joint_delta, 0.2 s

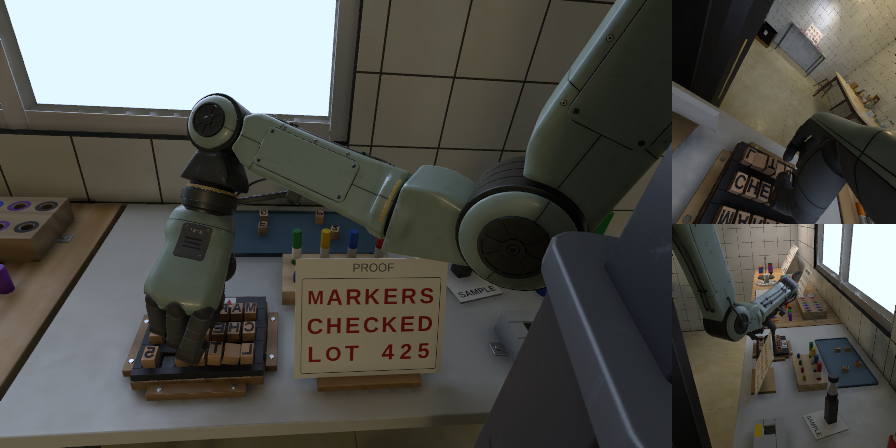R joints -74 8 90 36 -104 -108, 79 412 59, 1 12 -99, -99 -12 -2, 9, tips 22 36 128, 24 76 130, 8 53 84, -13 48 76. Torso joints 730. Base. Camera -239 199 470, 83 14 -54, 22 -97 8

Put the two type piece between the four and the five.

R520494520505577623499t500500501i500499500m500499504r500500503 B500500500
